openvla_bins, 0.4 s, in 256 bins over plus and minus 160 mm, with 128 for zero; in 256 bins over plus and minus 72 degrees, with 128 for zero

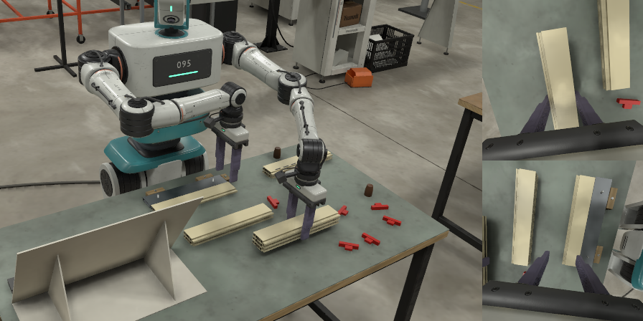R -45 35 1731, -8 86 51, -57 -46 68, 65. L 161 196 1617, -9 86 51, -57 -46 68, 55. Base. Camera 1006, 8 -86 -50

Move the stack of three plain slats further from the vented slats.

128 128 128 128 128 128 129 126 140 135 128 128 128 87 128 128 128
